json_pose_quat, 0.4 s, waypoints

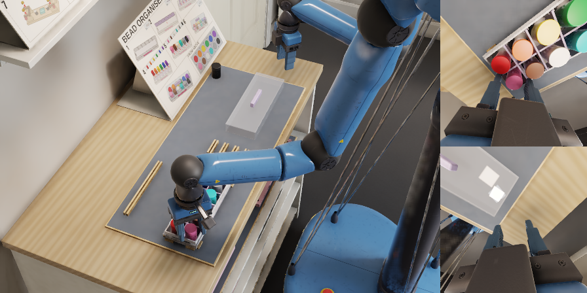R 404 -215 81, 0 0 -100, 70 -71 0, 46. L 405 475 54, 0 0 -100, -71 -71 0, 46. Base. Camera -40 1305 1344, 28 -63 -72, -92 -40 -1
{"right": {"position": [0.404, -0.215, 0.081], "rotation": [0.000, 0.925, 0.381, -0.002], "gripper": 0.046}, "left": {"position": [0.405, 0.475, 0.054], "rotation": [0.000, 0.924, -0.383, -0.001], "gripper": 0.046}, "base": [0.000, 0.000, 0.000]}

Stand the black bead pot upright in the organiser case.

{"right": {"position": [0.474, -0.191, 0.082]}, "left": {"position": [0.390, 0.469, 0.081]}}
